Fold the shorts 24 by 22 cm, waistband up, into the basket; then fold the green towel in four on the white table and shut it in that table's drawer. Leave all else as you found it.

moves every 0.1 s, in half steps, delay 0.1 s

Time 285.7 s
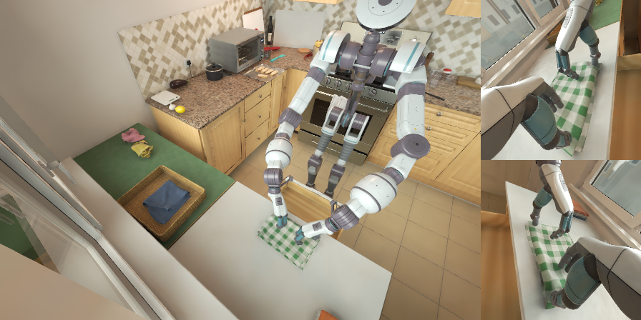C545 R543766402500600500513500401057t521519653i530596654m506597654e570698534 L576768373500600500599500513058t521481653i530403655m506403654e687675436

R503510500 L501512502
R500508500 L499508498
hold
hold
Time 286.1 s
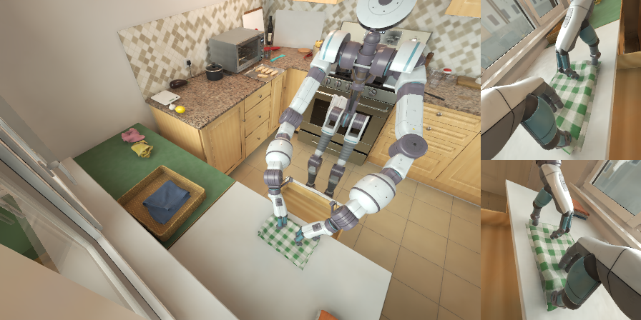C545 R543768402500600500513500401057t521520653i530596654m506596654e570697534 L576770373500600500599500513058t521481653i530403655m506403654e686676437

hold
R502506499497500500500t500502500i500499500m500499500 L500506500500500503500t500498500i500502500m500501500
R502506499496500498500t500505500i500496500m500495500 L500504500499500506500t500495500i500505500m500505500
R502506499496500498500i500496500 L500504500
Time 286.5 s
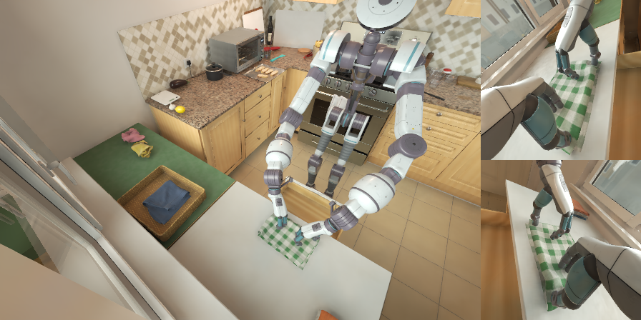C545 R543768402500600499513499401057t521519653i530596654m506596654e570698534 L576770374500600499599500513058t521482653i530403655m506403654e686676437

Ri500496500m500495500 L497506500501500504500i500505500m500505500
R502506496t502504500i500496500m500495500 L494506499t501495500i500505500m500505500
Rt502504500i500496500m500495500 L496506501i500505500e497496500
R502506496i500496500m500495500 L494506502i500505500m500504500e497496500
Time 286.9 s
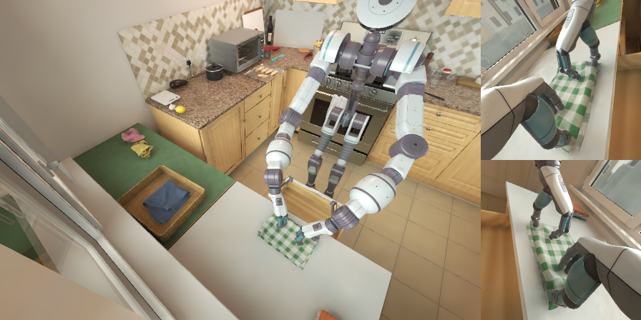C545 R544768402500600498513498401049t520522653i530591654m506590654e570699535 L576770374498600500599502513049t520479653i530410655m506410654e687677437

R502506496t501504500i500496500m500495500 Lt502500500i500505500m500504500
R503506498t501504500i500496500m500495500 L497508502i500505500m500504500
R503506495t501505500i500496500m500495500 L497506502i500505500m500504500
Ri500496500m500495500 L495506504i500505500m500504500
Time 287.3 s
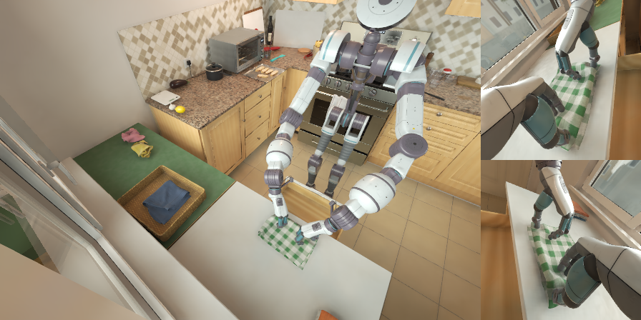C545 R544768401500600498513498401041t520524653i530587654m506584654e571698534 L575770374498600500599502513042t520478653i530416655m506415654e686676437

R502506496t501505500i500496500m500495500 Li500505500m500504500
R503506498t501505500i500496500m500495500 L495506504i500505500m500504500
R505506496t501505500i500496500m500495500 L495506504i500505500m500504500
Rt501505500i500496500m500495500 L495506504i500505500m500504500
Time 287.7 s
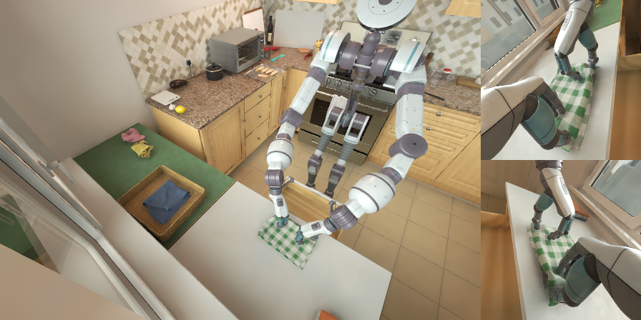C545 R545768401500600498513498401033t520527653i530582654m506579654e571698534 L575770374498600500599502513038t520479653i530421655m506419654e686676437

R503508498t501505500i500496500m500495500 L495506504i500506500m500504501
R503508498t501506500i500496500m500495500 L495506504i500506500m500505501
R505508496t501506500i500496500m500495500 L495506504i500506500m500505500
Rt501506500i500495500m500495500 L495506504i500506500m500506500
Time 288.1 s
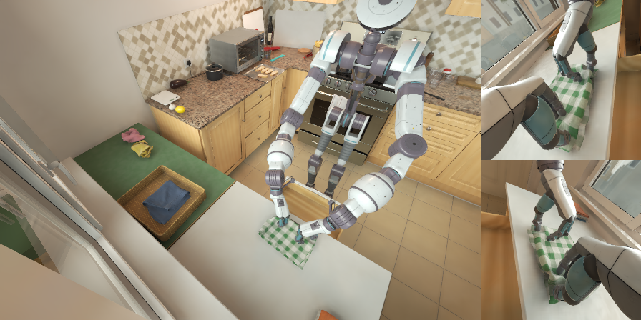C545 R546768400500600498513498401023t520531653i529577654m506573655e572698533 L574770375498600499599502513033t520479653i530428655m506424655e686676437

R503508498t501506500i500495500m500495500 L495506504i500506499m500506499
Rt501507500i500495500m500494500 Li500507499m500506499
R502508499t501507500i500495500m500494500 Li500506499m500506499
Rt501507500i500495500m500494500 Lm500505500
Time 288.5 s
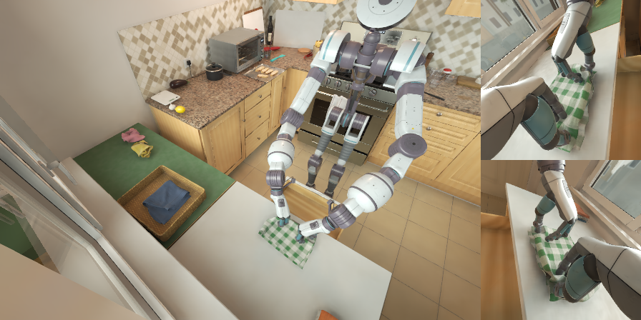C545 R547768400500600498513498401013t520536654i529572655m506567655e572698533 L573770376498600499599502513025t520479653i530435654m506432654e686676438

Rt501503499i500494499m500495499 Lm500504501
Ri500493499 Lm500505500
Rt501501499i500494500 Lt502488500i500503499m500501499
Ri500494500 Lt502477497i500510496m501505497
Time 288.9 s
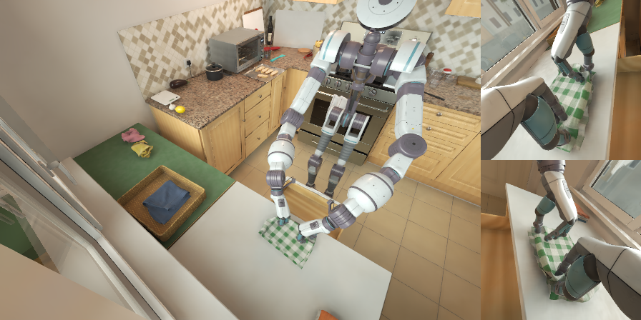C545 R547768399500600497513497401007t520538654i530567655m505563655e572698533 L573770376498600499599502513021t520479653i529439654m506437655e686676438

R498508501t501504499i500497499 Lt503467493i499516493m501507495
Rt502515497i500492497m501495498 Lt503470492i499516493m501510496
Rt503525493i499485493m501492496
Rt504531489i499481491m501489494 Lt502478493i498514493m500506498
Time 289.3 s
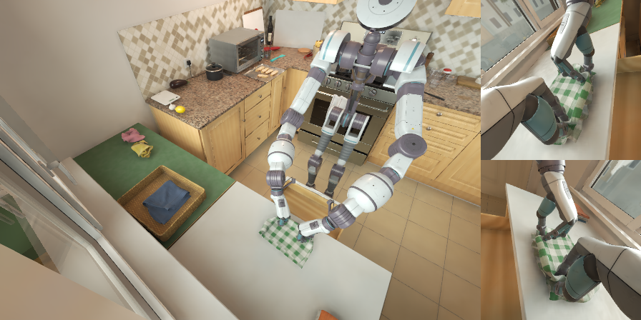C545 R547768399500600497513497401004t521539653i530565655m506562655e572698533 L573770376497600500599503513000t522462651i531444653m507443651e686676438

Ri499481491 Lt503476493
hold
Lt503475492
Rt503528490i499480492
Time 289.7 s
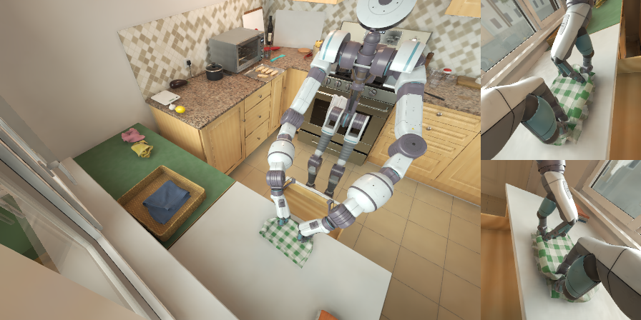C545 R547768399500600497513497401000t521543653i530564655m505561654e572698533 L573770376497600500599503513000t521461652i529443653m506445652e686676438

R497504502 L503504498500500497500
R497502502503500500500i500480491 L503502498
R497500502t504529489i503480491 L503498498500500497500
R497496502503500500500 L503496498
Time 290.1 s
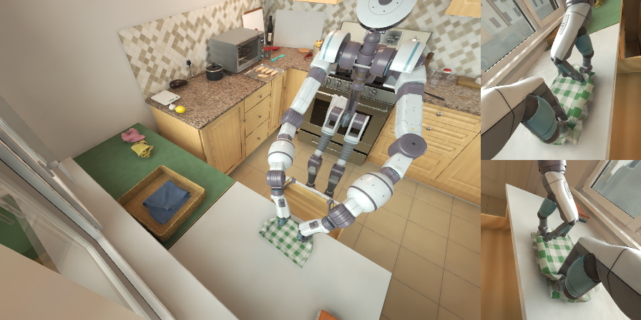C545 R547767399501600498513498401000t520543653i526564655m505561654e572698533 L573770376498600500599502513000t521460652i529442653m506445652e685676437

R497492502504500502500t504529489i501479491 L503492498500500497500
R497488502 L503490500
R501486504 L504484502
R503486510 L508484504
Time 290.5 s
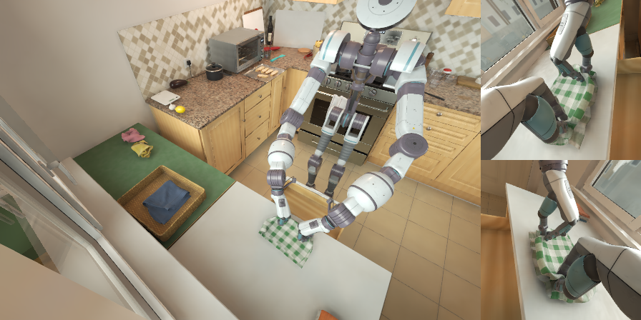C545 R547765399500600499513499401000t520543653i527564655m505561654e571697533 L573768376499600500599501513000t521460652i529441653m506446651e686674437

R505486513 L511482507
R507488515 L515486509
R511494517 L517492512499500498500
R513502523498500501500 L521500517497500500500
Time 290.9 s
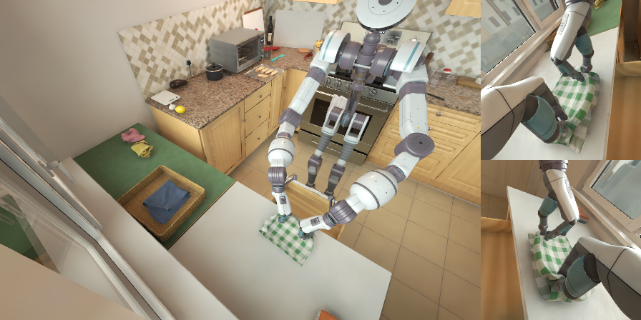C545 R548762401500600499513499401000t520543653i526564655m505560654e570699536 L574764378499600500599501513000t521460652i529441654m506446651e691672434

R517504528497500502500 L524502522497500502500
R519502531497500502500 L528502526497500502500e553492487
R521500534497500502500 L528500529497500502500i499517492e553488487
R523502536498500504500 L528498529497500502500e550488489
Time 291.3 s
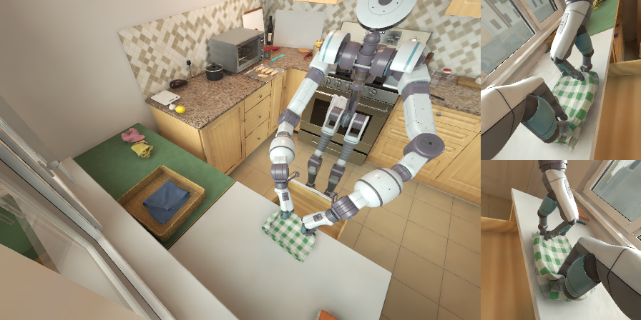C545 R551762405499600497513498401000t520543653i526564655m505560654e569705544 L578764382498600498599502513000t521459652i529441654m506446651e700671432

R517504525 L522504521
R506502511 L511502507
L504502499500500500500
hold
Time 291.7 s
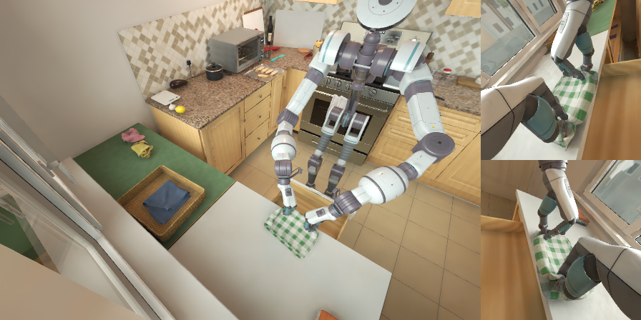C545 R555761411496600496513496401000t520543653i526564655m505561654e569710550 L582764387497600496599504513000t520458651i531441654m506447650e707669431

hold
hold
hold
hold
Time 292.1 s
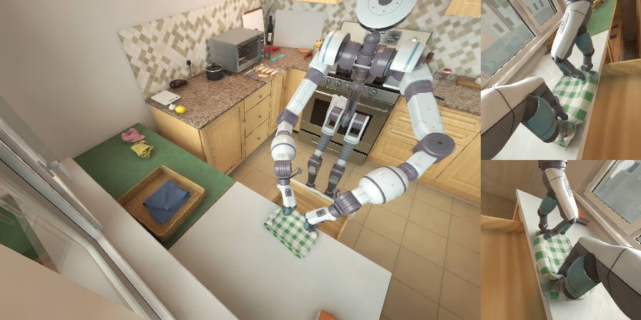C545 R555762411497600496513496401000t520543653i526564655m505561654e569710550 L582764387496600496599504513000t520458651i531441654m506447650e707669430

L502504499
R498508501502500499500 L502508499502500499500
R497514500503500498500 L502512499503500498500
R499516498503500498500 L500516497503502495500
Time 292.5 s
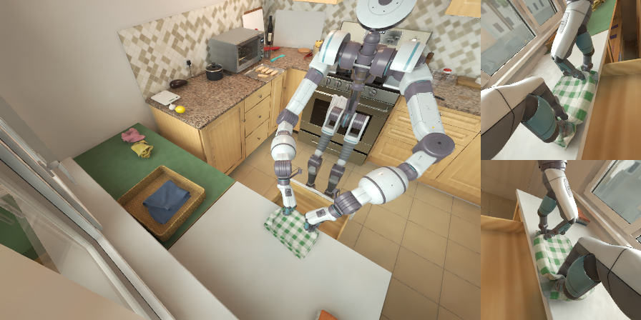C545 R555762411497600496513497401000t520543653i526564655m505561654e569710550 L582764387496600496599504513000t520458651i531441654m506447650e707670431

R498514497503500498500 L499516496
R496514498505500496500 L500516497503500498500
R496512498 L500514497503500498500
R497508500 L500510497
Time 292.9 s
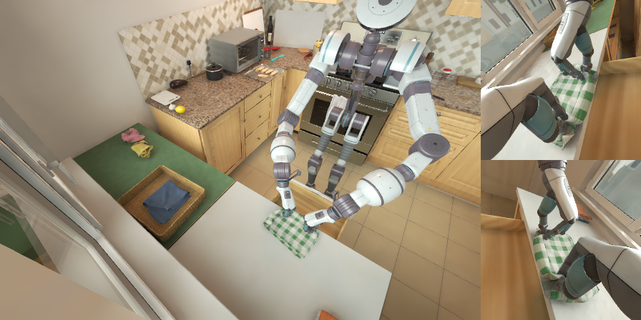C545 R555765411499600499513499401000t520543653i526564655m505561654e570709548 L582768387499600499599501513000t520458651i531441654m506447650e704672432

hold
hold
hold
hold
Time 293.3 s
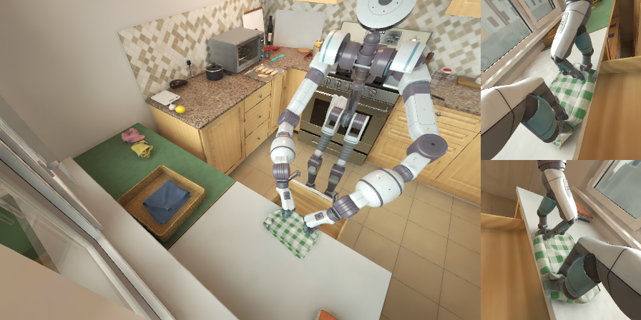C545 R554766410500600499512499401000t520543653i526564655m505561654e570708547 L582769387499600500599501513000t520458651i531441654m506447650e703672432

R498502501t504527490i503481492m502492496 Lt504481494i498515493m500499500
R495502504t503512495i503495497m501505499 L503502498t503493498i499500499m500492501
Rt501489500i503518501m500520501 L505500496t502512502i499476503m498471506
R495502504t501475501i502530500m499530500 L506502495t502524503i500463502m498460505
R495500504t500471501i502528500m500526500 Lt500527502i499470500m500471502
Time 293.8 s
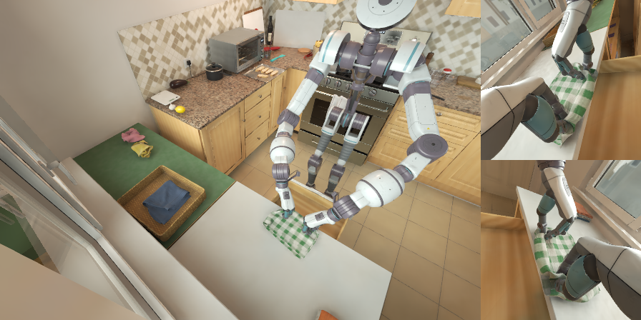C545 R554767411500600499512499401010t522541652i528571655m506572655e570708548 L582769386500600500599500513011t521461652i530429656m505430654e703672432

R497500502t500483500i502520499 L502500499502500499500t500516500i500484498m501486499
R497500502502500499500t500495500i502508500m500509500 L502498499t500505499i500494498m501492499
R497500502 L503500498
R495502504 L506502498t500499500i500498500
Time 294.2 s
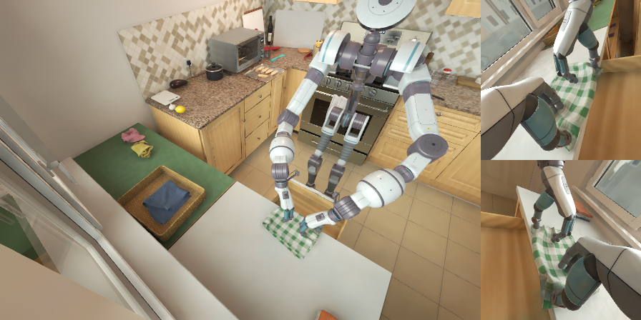C545 R553766411500600500513500401057t522519653i530597655m506595654e569708548 L583769386500600500599500513056t521481653i530405654m506406654e703672432

hold
R497500502 L503500498
R497500502
R495500504 L503502498
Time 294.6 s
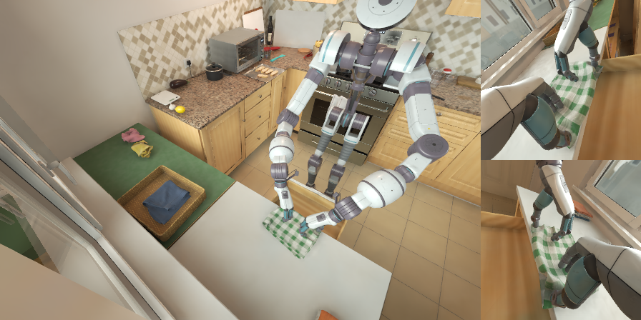C545 R552767412500600500513500401057t522519654i530597655m506597655e569708548 L584769385500600500599500513057t521481653i530403654m506403654e704673432

R495502504 L503502498
R495500504
R497500502 L503500498
hold
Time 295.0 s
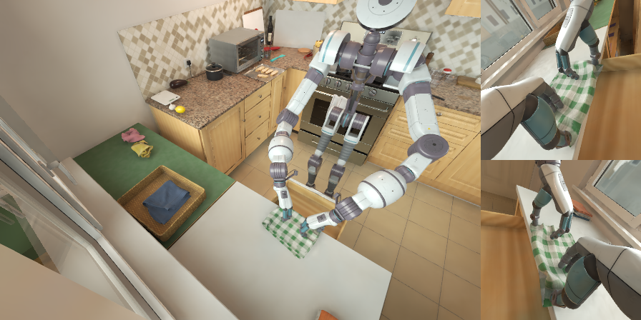C545 R551767413500600500512500401057t522519654i530597655m506597655e568708549 L584769384500600500599500513057t521481653i530403654m506403654e704673432

hold
hold
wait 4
R504480502498502501500t500498500i500502500m500502500 L502482503498498501500t500504500i500497500m500497500
R505462503497502502500t500495500i500505500m500505500 L505466503497496502500t500507500i500493500m500493500
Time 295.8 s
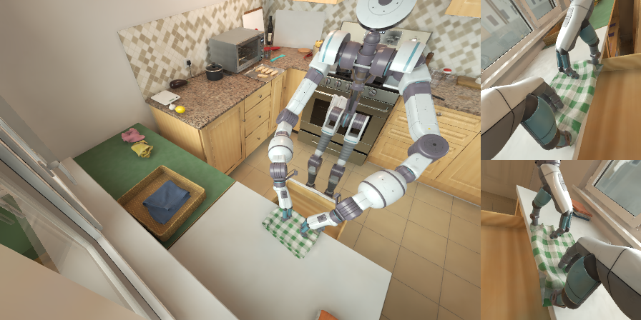C545 R551767413500600500513500401057t522519654i530597655m506597655e568708549 L585769384500600500599500513057t521481653i530403654m506403654e704673432

R504458505495504504500t500492500i500508500m500509500 L507462502495496504500t500510500i500490500m500490500e527470486
R505474509495506504500t500490500i500510500m500511500 L508474504497494505500t500511500i500489500m500489500
R504490512491508502500t500489500i500511500m500511500e495516532 L509490505497492510500t500511500i500490500m500490500
R501500512484510500500t500491500i500509500m500508500 L515500503497490515500i500493500m500493500
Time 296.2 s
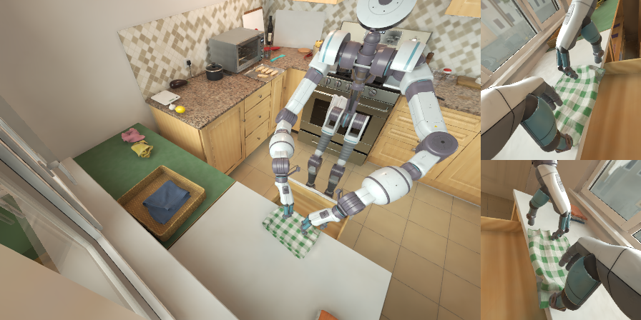C545 R552759414498600497509497400073t521512654i530605655m506605655e567710553 L586762385497600497599503516076t521490653i530393655m506393654e710668430

R500502513482510499500m500505500 L518502504496488518500
R499504518480512498500 L520502502495488519500
R498504520479512499500 L519502505495488519500
R500508520480512500500 L519506505498488520500
